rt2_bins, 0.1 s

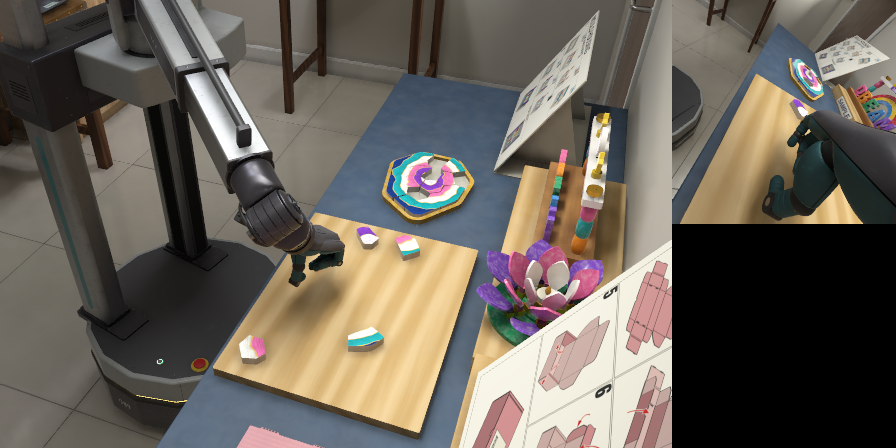R 619 -222 850, -1 -1 -100, 7 100 -1, 24, tips 17 18 106, 17 78 105, 6 36 86, -8 31 78, -18 32 70. Base. Camera 1160 -957 1682, -44 65 -62, 83 56 0

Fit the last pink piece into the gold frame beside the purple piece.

0 129 105 128 128 128 108 190 128 128 128 128 128 128 128 128 128 128 128 128 128 128 128 128 128 128
